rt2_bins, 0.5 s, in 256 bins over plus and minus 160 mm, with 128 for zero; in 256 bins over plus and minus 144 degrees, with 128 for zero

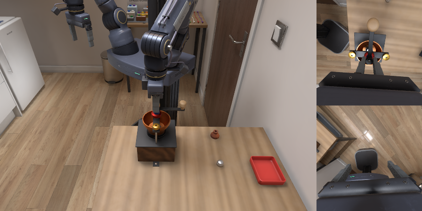R 367 -87 1129, 0 0 -100, 0 -100 0, 110. L 448 400 1033, 0 0 -100, 81 59 0, 21. Base. Camera 924 778 1500, -63 -49 -61, -61 79 0

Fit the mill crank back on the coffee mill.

0 128 128 128 128 128 128 0 128 128 124 128 128 128 176 128 128 128
